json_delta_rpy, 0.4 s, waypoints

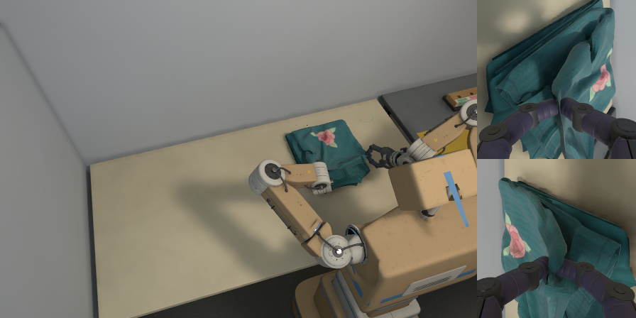R 450 -118 129, 71 20 -68, -66 -14 -73, 0, tips 0 -11 144, 0 5 142. L 442 119 133, 65 -34 -67, 64 -23 74, 0, tips 0 10 144, 0 -5 142. Base. Camera -339 654 1409, 58 -15 -80, -28 -96 -3

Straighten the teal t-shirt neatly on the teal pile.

{"right": {"position": {"x": 81.2, "y": 1.7, "z": 125.8}, "rotation": {"roll": 2.8, "pitch": -2.8, "yaw": 2.5}, "thumb": {"thumb_x": 0.0, "thumb_y": 24.8, "thumb_z": -14.1}, "index": {"index_x": 0.0, "index_y": -29.1, "index_z": -19.1}}, "left": {"position": {"x": 83.8, "y": -5.2, "z": 130.3}, "rotation": {"roll": -3.1, "pitch": -2.2, "yaw": 2.5}, "thumb": {"thumb_x": 0.0, "thumb_y": -23.9, "thumb_z": -14.0}, "index": {"index_x": 0.0, "index_y": 29.5, "index_z": -19.3}}}
